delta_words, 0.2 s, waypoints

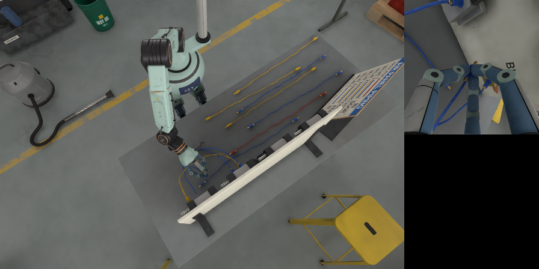R -82 1097 236, 61 54 -58, -41 -41 -81, 7, tips 0 -12 146, 8 3 145, -10 10 147. Base. Camera 2083, -8 93 36, 100 8 0

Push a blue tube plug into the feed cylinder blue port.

R left 10 up 44 away 2 tipnear 1 cw 5 tipright 1 close 7t500505498i498500499m504493497 B500500500
